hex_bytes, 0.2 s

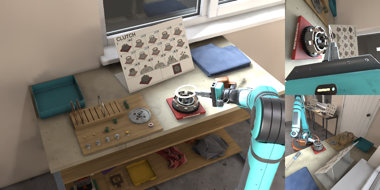R 237 986 1166, -87 21 45, -19 -98 10, 0. Camera 1103, -2 65 76, 100 2 0

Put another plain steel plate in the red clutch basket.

801762822800800800FFC
